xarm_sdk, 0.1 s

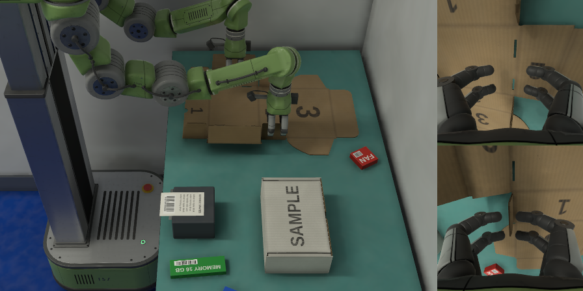R 593 -133 59, -1 0 -100, 3 100 0, 20, tips 18 -20 129, 18 16 129, -18 16 129, -18 -17 129. L 477 112 38, -1 -21 -98, 3 98 -21, 48, tips 19 32 131, 18 -33 131, -18 -32 131, -18 32 131. Base. Camera 411 -1394 1355, 1 68 -74, 100 -1 0
right.set_servo_cartesian([592.5, -132.5, 59.3, 180.0, -0.5, 178.1])
right.set_gripper_position(133)
right.move_thumb(18.5, -19.6, 129.3)
right.move_index(18.4, 16.2, 128.6)
right.move_middle(-18.4, 16.2, 128.6)
right.move_ring(-18.4, -16.9, 128.8)
left.set_servo_cartesian([476.9, 112.2, 37.6, -167.9, -0.1, 178.1])
left.set_gripper_position(327)
left.move_thumb(18.9, 31.9, 130.7)
left.move_index(18.4, -32.5, 130.6)
left.move_middle(-18.4, -32.0, 130.8)
left.move_ring(-18.4, 32.2, 130.6)
base.move(0.0, 0.0, 0.0)

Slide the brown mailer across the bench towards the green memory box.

right.set_servo_cartesian([592.3, -130.7, 26.1, 179.8, 0.0, 178.1])
right.set_gripper_position(171)
right.move_thumb(18.5, -20.9, 130.7)
right.move_index(18.4, 21.1, 130.9)
right.move_middle(-18.4, 21.1, 130.9)
right.move_ring(-18.4, -20.9, 131.0)
left.set_servo_cartesian([476.5, 112.9, 37.1, -168.1, -0.2, 178.0])
left.set_gripper_position(324)
left.move_thumb(18.8, 32.3, 131.3)
left.move_index(18.4, -32.6, 130.9)
left.move_middle(-18.4, -31.7, 130.7)
left.move_ring(-18.4, 32.3, 131.3)
base.move(0.1, 0.0, 0.0)
